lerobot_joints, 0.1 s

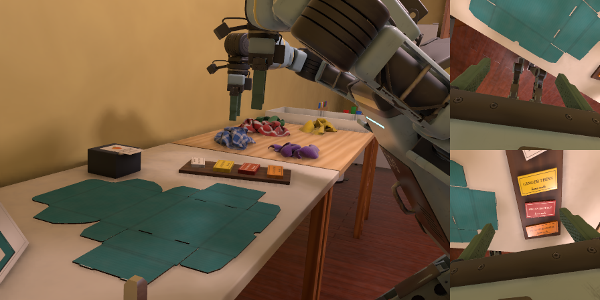R joints 151 50 -102 96 108 -97 46, 528 -290 977, 0 0 -100, 0 -100 0, 110. L joints 154 31 -88 102 -60 102 -106, 445 119 1060, 0 0 -100, 0 -100 0, 110. Torso joints 303. Base. Camera 414 975 1135, 11 -97 -21, -99 -12 6
{"right_j1.pos": 150.8, "right_j2.pos": 49.7, "right_j3.pos": -102.3, "right_j4.pos": 96.1, "right_j5.pos": 108.1, "right_j6.pos": -96.7, "right_j7.pos": 45.6, "right_grip.pos": 100, "left_j1.pos": 154.2, "left_j2.pos": 31.1, "left_j3.pos": -87.7, "left_j4.pos": 101.5, "left_j5.pos": -60.3, "left_j6.pos": 101.8, "left_j7.pos": -105.8, "left_grip.pos": 100, "t1.pos": 303.4, "forward.pos": 0.0, "left.pos": 0.0, "turn_left.pos": 0.0}

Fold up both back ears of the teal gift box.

{"right_j1.pos": 150.8, "right_j2.pos": 49.7, "right_j3.pos": -102.3, "right_j4.pos": 96.2, "right_j5.pos": 108.1, "right_j6.pos": -96.7, "right_j7.pos": 45.7, "right_grip.pos": 100, "left_j1.pos": 154.2, "left_j2.pos": 31.2, "left_j3.pos": -87.7, "left_j4.pos": 101.6, "left_j5.pos": -60.3, "left_j6.pos": 101.7, "left_j7.pos": -105.8, "left_grip.pos": 100, "t1.pos": 303.4, "forward.pos": 7.0, "left.pos": 27.7, "turn_left.pos": -1.6}
